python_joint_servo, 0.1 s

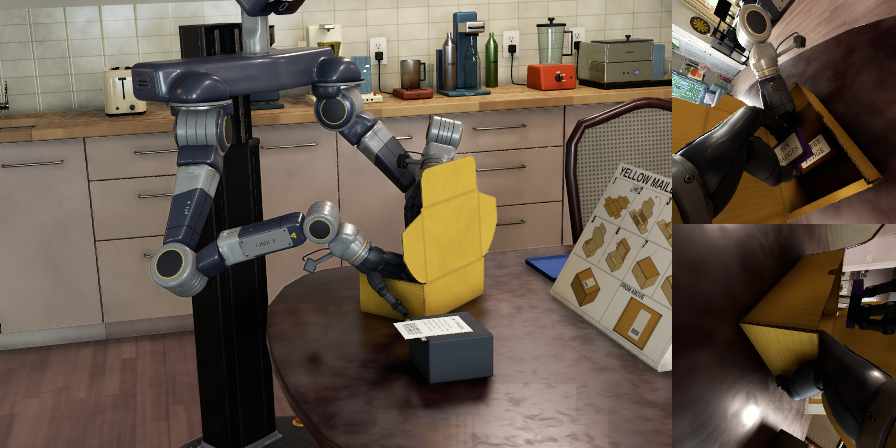R joints 56 34 -80 102 46 -58 -76, 515 -98 771, 67 -8 -74, -2 99 -13, 5, tips 12 37 123, 21 57 124, 4 57 124, -12 57 121, -28 57 109. L joints 28 47 -51 100 62 -89 -45, 468 39 870, 24 0 -97, -4 100 0, 45, tips 15 -13 124, 24 -73 126, 6 -73 125, -10 -43 56, -22 -42 51. Torso joints 485. Base. Camera 1571 -1430 1368, -66 71 -24, 74 67 -4
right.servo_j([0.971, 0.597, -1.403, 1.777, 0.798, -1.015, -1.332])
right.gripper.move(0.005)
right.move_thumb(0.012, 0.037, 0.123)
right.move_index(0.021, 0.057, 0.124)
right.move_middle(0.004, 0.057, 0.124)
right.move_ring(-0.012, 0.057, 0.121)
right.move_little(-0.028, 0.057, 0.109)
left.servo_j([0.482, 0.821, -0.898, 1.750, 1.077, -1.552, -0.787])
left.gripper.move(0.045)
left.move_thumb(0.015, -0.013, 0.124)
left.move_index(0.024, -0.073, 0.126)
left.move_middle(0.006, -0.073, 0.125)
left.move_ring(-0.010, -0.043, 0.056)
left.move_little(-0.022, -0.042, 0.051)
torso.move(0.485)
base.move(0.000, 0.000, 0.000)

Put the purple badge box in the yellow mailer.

right.servo_j([0.985, 0.582, -1.420, 1.759, 0.788, -0.995, -1.355])
right.gripper.move(0.000)
right.move_thumb(0.017, 0.053, 0.117)
right.move_index(0.020, 0.049, 0.121)
right.move_middle(0.004, 0.055, 0.123)
right.move_ring(-0.012, 0.056, 0.121)
left.servo_j([0.481, 0.824, -0.897, 1.745, 1.079, -1.552, -0.788])
left.gripper.move(0.030)
left.move_thumb(0.017, -0.026, 0.123)
left.move_index(0.023, -0.066, 0.124)
left.move_middle(0.006, -0.068, 0.124)
left.move_ring(-0.010, -0.044, 0.055)
left.move_little(-0.022, -0.042, 0.050)
